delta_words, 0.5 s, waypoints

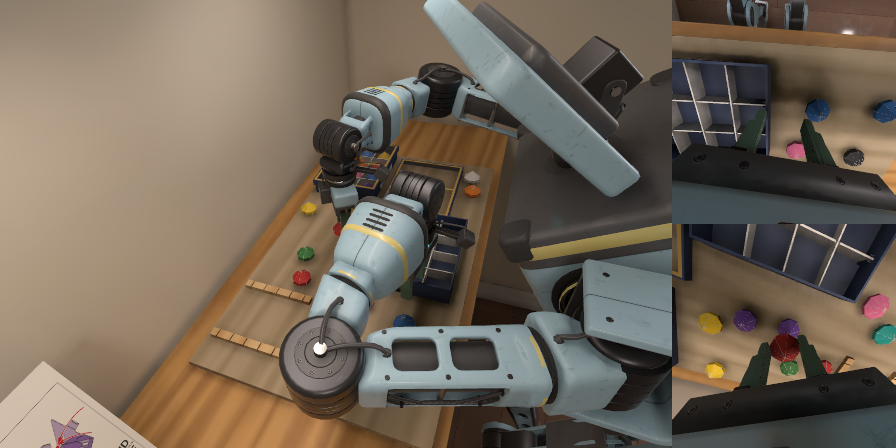R -33 596 693, -1 100 0, 19 1 -98, 38. L 95 614 531, 0 100 0, -53 0 -85, 49. Base. Camera 693, -6 65 76, 100 9 0

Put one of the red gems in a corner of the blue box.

R right 66 down 9 near 62 ccw 9 tipright 1 close 1 L left 42 down 6 near 117 cw 9 B500500500
